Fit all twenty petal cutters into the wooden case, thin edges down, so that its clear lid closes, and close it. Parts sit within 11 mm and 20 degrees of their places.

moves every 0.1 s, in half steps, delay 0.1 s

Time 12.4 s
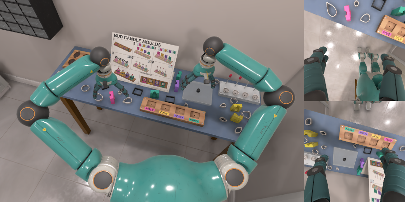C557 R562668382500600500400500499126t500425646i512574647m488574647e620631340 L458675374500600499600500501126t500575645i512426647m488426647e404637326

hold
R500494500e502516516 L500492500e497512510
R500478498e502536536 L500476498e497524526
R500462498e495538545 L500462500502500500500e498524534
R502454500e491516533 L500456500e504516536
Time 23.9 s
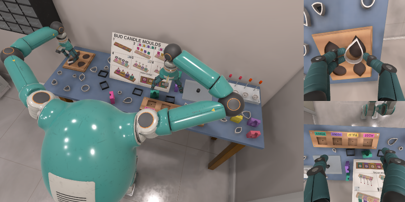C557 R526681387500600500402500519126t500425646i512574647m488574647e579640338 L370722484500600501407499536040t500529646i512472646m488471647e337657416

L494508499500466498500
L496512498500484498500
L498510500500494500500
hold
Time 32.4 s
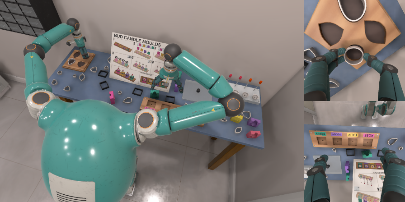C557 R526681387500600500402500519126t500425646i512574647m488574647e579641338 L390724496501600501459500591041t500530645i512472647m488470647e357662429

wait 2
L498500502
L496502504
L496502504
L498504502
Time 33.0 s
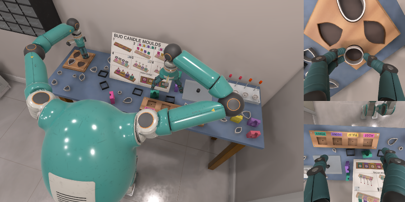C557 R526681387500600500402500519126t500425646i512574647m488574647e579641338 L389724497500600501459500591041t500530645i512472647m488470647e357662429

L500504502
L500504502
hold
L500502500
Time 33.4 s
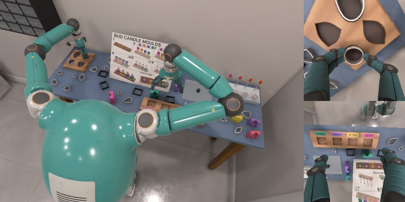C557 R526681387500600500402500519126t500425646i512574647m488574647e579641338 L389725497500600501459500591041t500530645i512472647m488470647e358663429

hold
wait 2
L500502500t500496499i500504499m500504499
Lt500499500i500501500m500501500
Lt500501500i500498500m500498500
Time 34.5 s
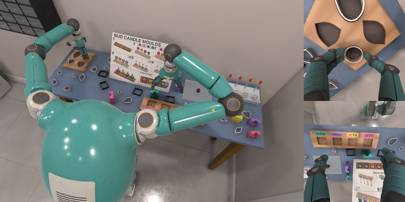C557 R526681387500600500402500519126t500425646i512574647m488574647e579641338 L389725497500600501459500591051t500534645i512467647m488465647e357662429

L515438474
L529432451500502500500
L548448423e466464479
L564468401498504500500e467472477
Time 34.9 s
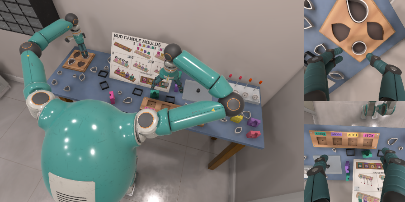C557 R526681387500600500402500519126t500425646i512574647m488574647e579641338 L393712492500600501459499591058t500538645i512463647m488463647e354656427

L575486390498504500500e474478481
L579496389498504500500
L585498390498506498500
L589500394498506498500
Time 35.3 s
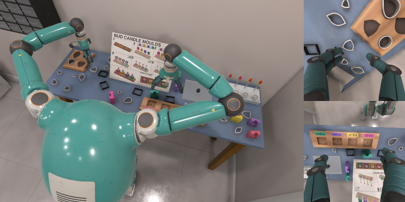C557 R526681387500600500402500519126t500425646i512574647m488574647e579640338 L408708469500600501462499592058t500538645i512463647m488463647e349651423

L598502399498506500500
L603502405498506500500
L605502407500506500500e567490527
L601500407500506498500
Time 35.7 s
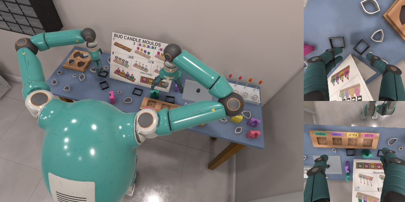C557 R526681387500600500402500519126t500425646i512574647m488574647e579640338 L429708447500600501466499594058t500538645i512463647m488463647e356650427

L600500403
L600500403498504498500
L596504401498506500500
L592508402500506500500
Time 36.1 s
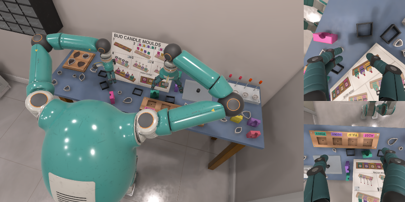C557 R526681387500600500402500519126t500425646i512574647m488574647e579641339 L450708427501600501470499595058t500538645i512463647m488463647e375648432

L583520411500504500500
L570534422
L549546447498502498500e564514497
L529554469e538520498
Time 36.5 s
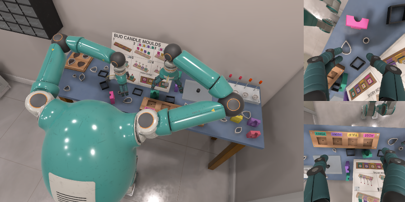C557 R526681387500600500402500519126t500425646i512574647m488574647e579641339 L468712407500600501473499596058t500538645i512463647m488463647e398649433

L515548486e518526502
L505534493
L500520498
L500508500
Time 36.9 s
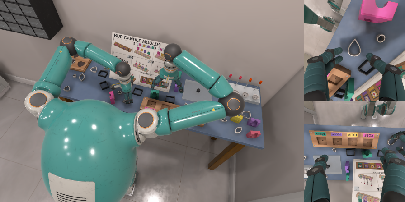C557 R526681387500600500402500519126t500425646i512574647m488574647e579640338 L472722403501600500473500596058t500538645i512463647m488463647e404653433

hold
L500502500
hold
hold
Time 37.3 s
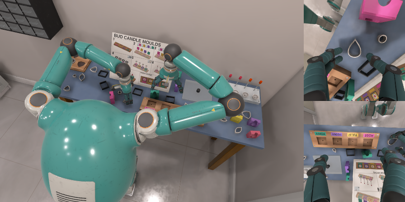C557 R526681387500600500402500519126t500425646i512574647m488574647e579640338 L472723403501600500473500596058t500538645i512463647m488463647e404654433

hold
L500512502t500495500i500505500m500505500
L500524504
L498528502t500495500i500505500m500505500
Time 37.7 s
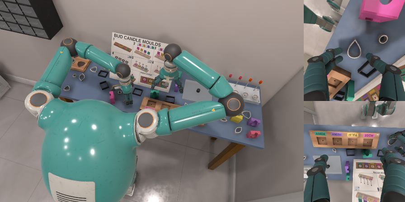C557 R526681387500600500402500519126t500425646i512574647m488574647e579640338 L472725403501600500473500596054t500536646i512465647m488465647e404655433

L498526502t500495500i500505500m500505500
L500520500t500495500i500505500m500505500
L500512500t500495500i500505500m500505500
L500506500t500495500i500506500m500505500
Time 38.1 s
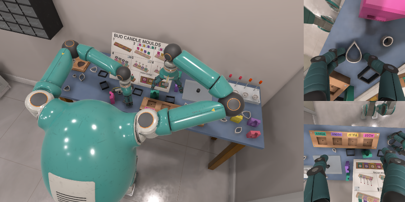C557 R526681387500600500402500519126t500425646i512574647m488574647e579640338 L472730403501600500473500596042t500530646i512471647m488471647e404658433

Lt500495500i500506500m500505500
Lt500495500i500505500m500505500
Lt500499500i500506500m500501500
Lt500497499i500502499m500502499
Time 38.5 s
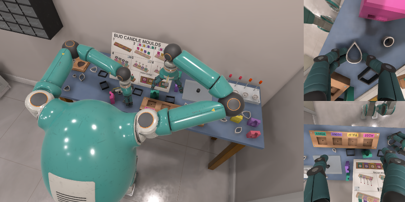C557 R526681387500600500402500519126t500425646i512574647m488574647e579640338 L472730403501600500473500596034t500527646i512476647m488474647e404659433

Lt500493498i500504499m500505499
Lt500489497i500506498m500507498
Lt500490497
L500496500i500508498m500508498
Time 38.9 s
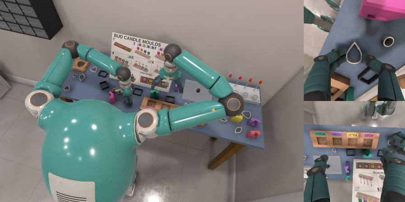C557 R526681387500600500402500519126t500425646i512574647m488574647e579640338 L472730403501600500473500596033t500525645i512476647m488475647e404659433

L500480502
L499462506
L496452523
L490452541500496500500
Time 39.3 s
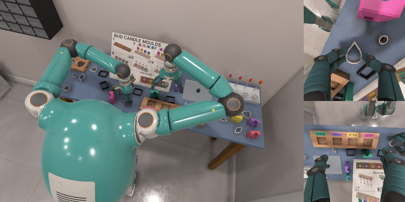C557 R526681387500600500402500519126t500425646i512574647m488574647e579640338 L472725404501600500473500596032t500525645i512476647m488475647e403656433

L469466568500490500500
L447482586500486500500
L421494589500478500500
L404496583500470500500
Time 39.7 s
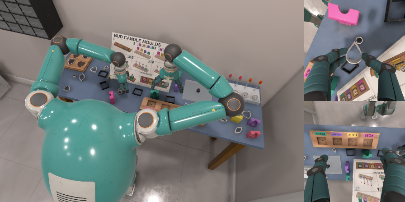C557 R526681387500600500402500519126t500425646i512574647m488574647e579640338 L464718420501600500465500594032t500525645i512476647m488475647e392653434

L391498572500466500500e386492486
L386500562500466502500e387488478
L381502557500466502500
L377500553500464500500
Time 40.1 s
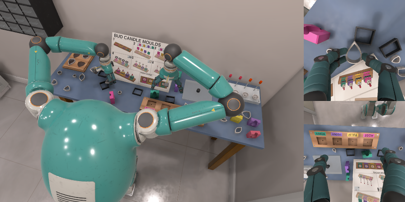C557 R526681387500600500402500519126t500425646i512574647m488574647e579640338 L440718435501600500443500582032t500525645i512476647m488475647e368652431

L381500553500466500500
L381500557500464502500
L386500562500464502500
L389500568500466500500e441494456
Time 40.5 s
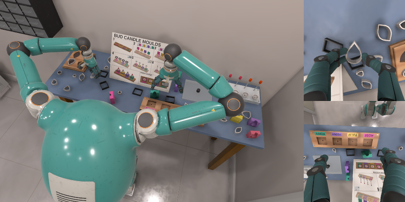C557 R526681387500600500402500519126t500425646i512574647m488574647e579640338 L414718447501600500423500564032t500525645i512476647m488475647e346652421

L393500572500466500500e454496463
L395498575502466500500e467498471
L400500579502468502500
L402500583500468502500
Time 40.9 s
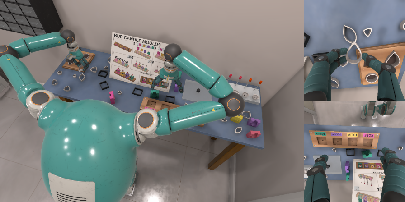C557 R526681387500600500402500519126t500425646i512574647m488574647e579640338 L391718462501600501410501543032t500525645i512476647m488475647e335651413

L412502580500476500500
L425502572500484500500
L442504558502490502500
L457508547
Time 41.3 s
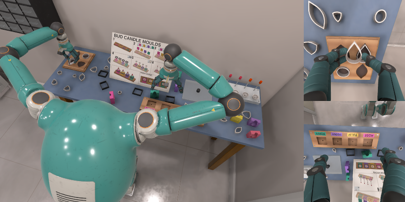C557 R526681387500600500402500519126t500425646i512574647m488574647e579640338 L373719479501600500404501528032t500525645i512476647m488475647e335653413

L475516529
L489522513500500500500
L496516504
L500508500
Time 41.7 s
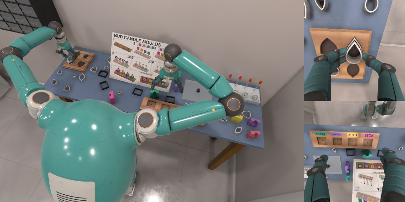C557 R526681387500600500402500519126t500425646i512574647m488574647e579640338 L367722484500600500404500527032t500525645i512476647m488475647e337656416

hold
hold
hold
L500504500
L500506500
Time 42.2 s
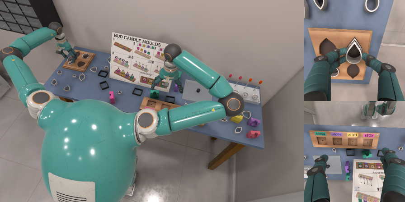C557 R526681387500600500402500519126t500425646i512574647m488574647e579640338 L368723484500600501404500527032t500525645i512476647m488475647e337656416

L500508500
L500506500
L500506500
hold
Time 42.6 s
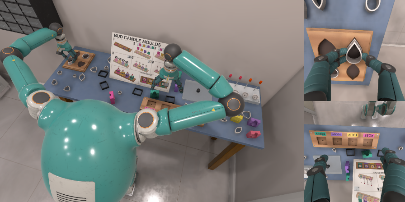C557 R526681387500600500402500519126t500425646i512574647m488574647e579640338 L368724484500600501404500527032t500525645i512476647m488475647e337657416

hold
hold
L500502500t500496499i500504499m500504499
Lt500501500i500501500m500501500
Lt500501500i500498500m500498500
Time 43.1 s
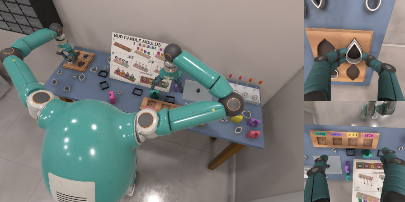C557 R526681387500600500402500519126t500425646i512574647m488574647e579640338 L368725484500600501404500527033t500526645i512476647m488475647e337657416

L500498500t500502500i500497500m500497500
L500496500t500503500i500495500m500495500
L500492498t500507500i500491500m500493500
L500480496i500493500
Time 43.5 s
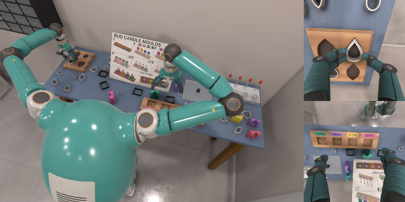C557 R526681387500600500402500519126t500425646i512574647m488574647e579640338 L368724484500600501404500527040t500529646i512472647m488471647e337657416

L497470488
L486474467500498500500
L478488442500492500500
L467496417500484500500
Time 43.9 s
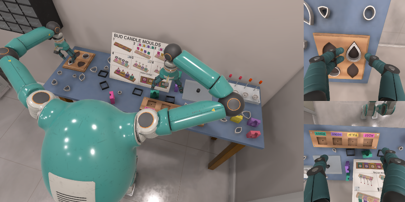C557 R526681387500600500402500519126t500425646i512574647m488574647e579640338 L366719479500600501403500525050t500534646i512467647m488467647e334654413

L459498398500476500500
L456500388500472500500
L458502390498472498500
L461502400498474498500
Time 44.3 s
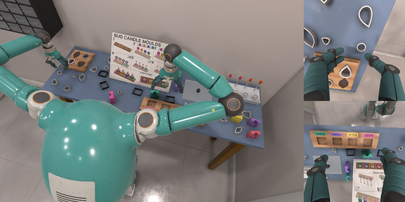C557 R526681387500600500402500519126t500425646i512574647m488574647e579640338 L357719457499600502400499508050t500534646i512467647m488467647e321650395

L467504415498478500500
L475508432498486500500
L480512448498492500500e487492451
L487516469e491500471
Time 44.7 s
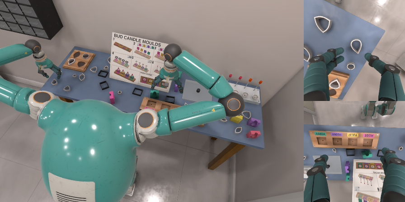C557 R526681387500600500402500519126t500425646i512574647m488574647e579640338 L351720440500600501400500494050t500534646i512467647m488467647e314645378

L495520486
L498516496
L500510500
hold
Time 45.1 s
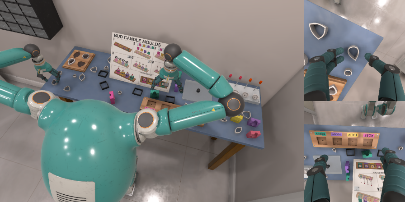C557 R526681387500600500402500519126t500425646i512574647m488574647e579640338 L350723437500600501400500493050t500534646i512467647m488467647e313645374

hold
hold
L500512500t500495500i500506500m500505500
L500522500
L500526502t500495500i500506500m500505500
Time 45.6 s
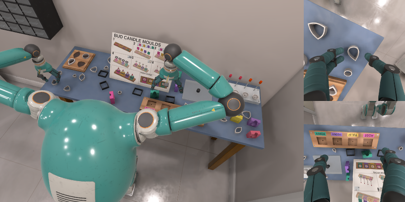C557 R526681387500600500402500519126t500425646i512574647m488574647e579640338 L350724437499600501400500493049t500533646i512467647m488467647e313645375

L500524502t500495500i500506500m500505500
L500518500t500495500i500506500m500505500
L500510500t500495500i500506500m500505500
Lt500495500i500506500m500505500
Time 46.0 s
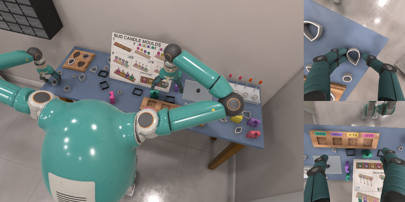C557 R526681387500600500402500519126t500425646i512574647m488574647e579640338 L350729437500600501400500493035t500527646i512475647m488474647e313646376

L500502500t500495500i500506500m500505500
Lt500495500i500506500m500505500
Lt500499499i500502499m500501499
Lt500496498i500504498m500503499
Lt500492497i500506497m500505498
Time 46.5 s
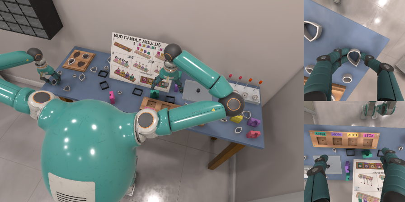C557 R526681387500600500402500519126t500425646i512574647m488574647e579640338 L350730437500600501400500493027t500523646i512480647m488478647e313646376

Lt500490497i500507498m500507498
Li500507498
L500496502
L500480502
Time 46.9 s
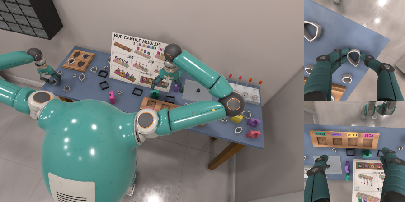C557 R526681387500600500402500519126t500425646i512574647m488574647e579640338 L350730437499600501400500493025t500522645i512481647m488478646e313646376

L502462504500504500500
L505454514500518500500
L511456525500536500500
L514468537500564500500
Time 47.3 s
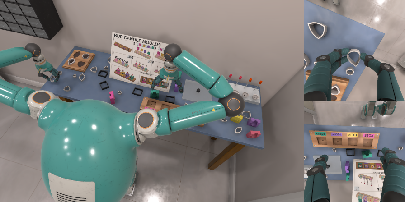C557 R526681387500600500402500519126t500425646i512574647m488574647e579640338 L351722439500600501400500503025t500522645i512481647m488478646e313645376

L516484541500588500500
L515494543500598500500
L514496541500602500500
L516496539500604502500
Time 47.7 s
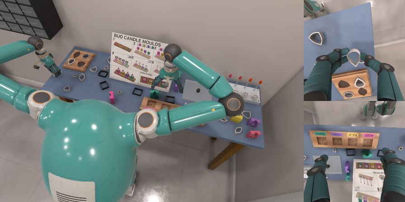C557 R526681387500600500402500519126t500425646i512574647m488574647e579640338 L354719448501600500421500562025t500522645i512481647m488478646e316647383

L516498539502604502500
L514498539502604500500
L514498541500606500500
L516500541500604502500e522504540
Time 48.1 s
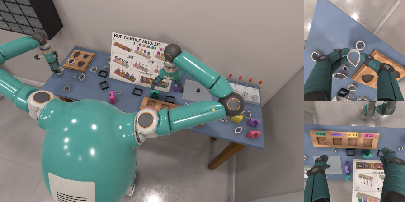C557 R526681387500600500402500519126t500425646i512574647m488574647e579640338 L357718456501600500487500599025t500522645i512481647m488478646e319649391

L516500541502604502500
L514498539502604500500
L514500539500606500500
L514500539500606500500
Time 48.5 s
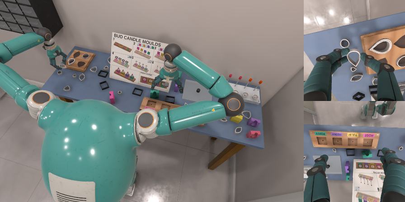C557 R526681387500600500402500519126t500425646i512574647m488574647e579640338 L360718465501600500560500580025t500522645i512481647m488478646e323650399

L516500541502606502500
L516500541502604502500e528506535
L514500539500602502500e527504531
L514500539500596500500e527506529
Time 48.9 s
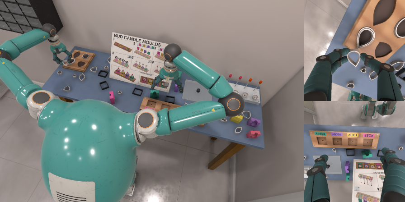C557 R526681387500600500402500519126t500425646i512574647m488574647e579640338 L364718473500600499599500516025t500522645i512481647m488478646e329653407

L516502539500586500500
L516504539502566500500
L514508537502548500500
L509516525500526500500
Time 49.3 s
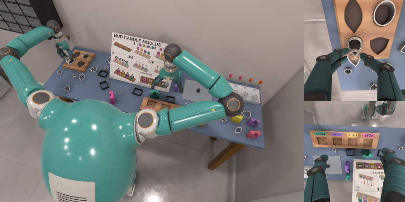C557 R526681387500600500402500519126t500425646i512574647m488574647e579641338 L367719482500600499592500460025t500522645i512481647m488478646e335655414

L505522512500510500500
L500516504
L500508500502502500500
L500504500
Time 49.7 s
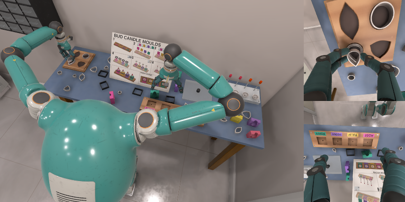C557 R526681387500600500402500519126t500425646i512574647m488574647e579641338 L368722484500600499588500453025t500522645i512481647m488478646e338657417

hold
hold
hold
L502500502498500500500
L504500504498502500500
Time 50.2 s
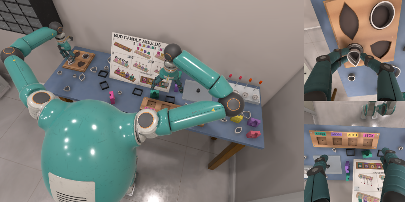C557 R526681387500600500402500519126t500425646i512574647m488574647e579641338 L368723484500600500588500452025t500522645i512481647m488478646e337657416

L504502504
L502504504
L500504502
L500504500
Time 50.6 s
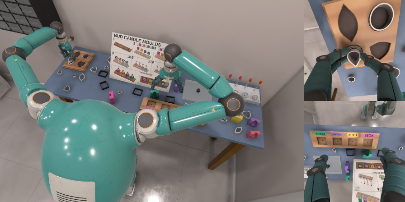C557 R526681387500600500402500519126t500425646i512574647m488574647e579641338 L369723485500600499587500451025t500522645i512481647m488478646e339658417

L500504500
hold
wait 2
L500502500t500496499i500504499m500503499
Lt500499500i500501500m500501500
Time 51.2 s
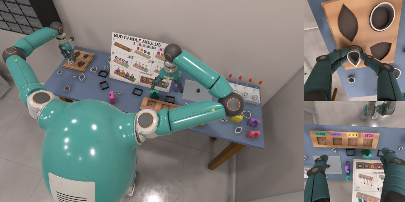C557 R526681387500600500402500519126t500425646i512574647m488574647e579641338 L369724485500600499587500451025t500522645i512481647m488478646e339658418

Lt500502500i500498500m500498500
L500500500t500503500i500497500m500497500
L500496500t500503500i500495500m500496500
L500492500t500507500i500489500m500492500
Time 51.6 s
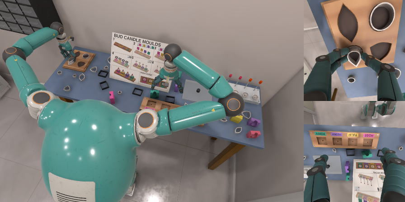C557 R526681387500600500402500519126t500425646i512574647m488574647e579641338 L369724485500600499587500451029t500525646i512479647m488477647e339658418

L506480499t500510500i500487500m500490500
L514470501i500490500
L541474504500492500500i500495500
L567488507500482500500
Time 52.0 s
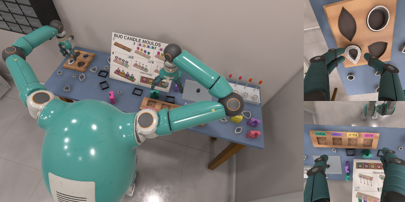C557 R526681387500600500402500519126t500425646i512574647m488574647e579641338 L370720485500600499587500451049t500533646i512467647m488468647e339657418

L598494510500462500500
L614498510500442500500
L626498511500430500500e577500542
L630500510500424500500e589498543
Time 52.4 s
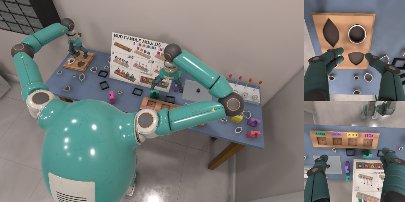C557 R526681387500600500402500519126t500425646i512574647m488574647e579641338 L389718487500600499597500476052t500535646i512466647m488466647e349657424

L630500510500426500500e592496535
L618502510500432500500e592504531
L606500511500440500500e587506521
L589504509500452500500e580506516
